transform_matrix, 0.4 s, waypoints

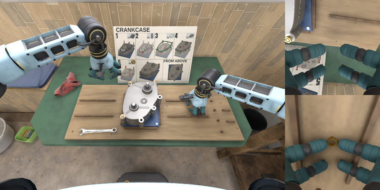R 455 -253 13, 0 -1 -100, 99 15 0, 14, tips 19 -14 109, 19 15 109, -19 15 109, -19 -15 109. L 527 156 170, 7 2 -100, -12 99 1, 18, tips 19 17 109, 19 -17 109, -19 -17 109, -19 17 109. Base. Head 0 55. Camera 127 0 606, 57 0 -82, 0 -100 0
right matrix: -0.146 0.989 0.001 0.455 0.989 0.146 -0.008 -0.253 -0.008 0.000 -1.000 0.013; gripper: 0.014; thumb: 0.019 -0.014 0.109; index: 0.019 0.015 0.109; middle: -0.019 0.015 0.109; ring: -0.019 -0.015 0.109
left matrix: -0.990 -0.121 0.069 0.527 -0.121 0.993 0.016 0.156 -0.070 0.007 -0.997 0.170; gripper: 0.018; thumb: 0.019 0.017 0.109; index: 0.019 -0.017 0.109; middle: -0.019 -0.017 0.109; ring: -0.019 0.017 0.109
base: 0.000 0.000 0.000
head: 0.000 0.961

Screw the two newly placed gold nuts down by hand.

right matrix: -0.146 0.989 0.003 0.455 0.989 0.146 -0.007 -0.254 -0.008 0.001 -1.000 0.013; gripper: 0.000; thumb: 0.019 -0.007 0.109; index: 0.019 0.008 0.109; middle: -0.019 0.008 0.109; ring: -0.019 -0.009 0.109
left matrix: -0.990 -0.120 0.079 0.557 -0.120 0.993 0.011 0.067 -0.080 0.001 -0.997 0.150
head: 0.002 0.961
